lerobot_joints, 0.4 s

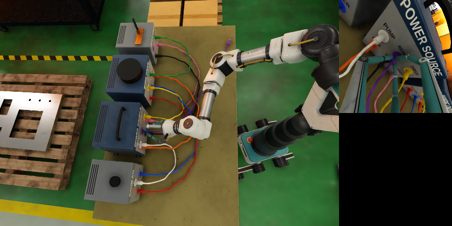R joints 46 30 -67 97 -3 -83 146, 743 -196 124, 77 -32 -56, -10 -92 38, 15, tips 0 -16 198, 7 4 196, -15 7 198. Torso joints 408. Base. Camera 580 96 1089, 2 -34 -94, -96 27 -12
{"j1.pos": 46.0, "j2.pos": 30.3, "j3.pos": -66.8, "j4.pos": 97.3, "j5.pos": -3.4, "j6.pos": -83.4, "j7.pos": 146.2, "grip.pos": 8, "thumb_x.pos": 0.0, "thumb_y.pos": -16.0, "thumb_z.pos": 198.4, "index_x.pos": 7.0, "index_y.pos": 4.3, "index_z.pos": 195.9, "middle_x.pos": -15.0, "middle_y.pos": 7.5, "middle_z.pos": 198.4, "t1.pos": 407.8, "forward.pos": 0.0, "left.pos": 0.0, "turn_left.pos": 0.0}

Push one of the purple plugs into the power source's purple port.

{"j1.pos": 42.7, "j2.pos": 30.2, "j3.pos": -70.3, "j4.pos": 94.8, "j5.pos": -16.7, "j6.pos": -80.9, "j7.pos": 153.1, "grip.pos": 12, "thumb_x.pos": 0.0, "thumb_y.pos": -18.6, "thumb_z.pos": 198.3, "index_x.pos": 10.5, "index_y.pos": 6.6, "index_z.pos": 196.0, "middle_x.pos": -17.5, "middle_y.pos": 7.9, "middle_z.pos": 198.4, "t1.pos": 408.0, "forward.pos": -0.1, "left.pos": 0.2, "turn_left.pos": 0.0}
